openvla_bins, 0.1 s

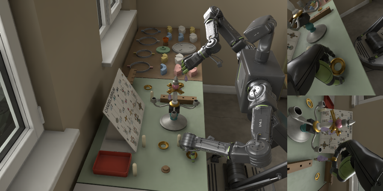R 233 -135 1672, -41 41 82, -72 40 -56, 3, tips 18 34 106, 21 58 108, 6 45 63, -10 43 56, -22 42 51. L 245 298 1480, 17 80 57, 3 57 -82, 47, tips 15 -4 124, 15 -89 125, 6 -44 74, -10 -40 66, -21 -39 60. Base. Camera 1106, -2 -82 -57

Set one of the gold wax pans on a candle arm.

132 136 113 128 122 125 0 128 127 129 127 129 129 128 128 128 128 128 128 128 128 128 128 128 128 128 128 128 124 128 128 128 128 128 128 128 128 128 128 128 128 128 128 128 128 128 128
